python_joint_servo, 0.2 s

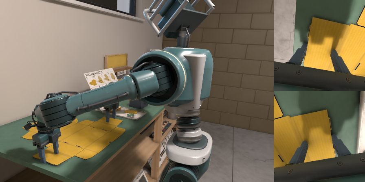R joints 50 42 -63 84 65 -83 36, 496 -252 17, 0 6 -100, -2 -100 -6, 63. L joints 68 45 -90 81 81 -71 37, 500 255 16, -1 -8 -100, 0 -100 8, 63. Torso joints 449. Base. Camera -160 870 526, 38 -89 -24, -91 -40 5
right.servo_j([0.880, 0.738, -1.094, 1.463, 1.132, -1.454, 0.634])
right.gripper.move(0.063)
left.servo_j([1.191, 0.783, -1.568, 1.418, 1.413, -1.234, 0.650])
left.gripper.move(0.063)
torso.move(0.449)
base.move(0.000, 0.000, 0.000)

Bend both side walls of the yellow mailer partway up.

right.servo_j([0.891, 0.747, -1.077, 1.484, 1.163, -1.472, 0.638])
left.servo_j([1.205, 0.798, -1.552, 1.447, 1.431, -1.247, 0.646])
left.gripper.move(0.062)
